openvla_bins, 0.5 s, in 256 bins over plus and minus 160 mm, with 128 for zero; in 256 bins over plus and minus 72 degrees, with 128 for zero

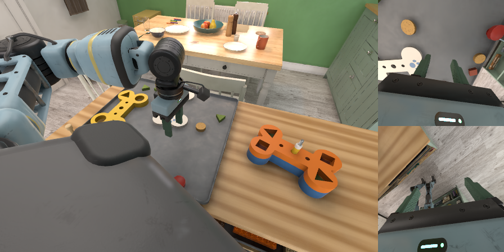R 454 263 70, 0 69 72, 70 52 -50, 110. L -45 0 523, 0 69 72, -47 64 -61, 50. Base. Head 46 46. Camera 464, 0 -70 -72

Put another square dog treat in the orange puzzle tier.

128 128 128 128 128 128 255 39 123 151 128 124 123 107 128 128 128 128 128
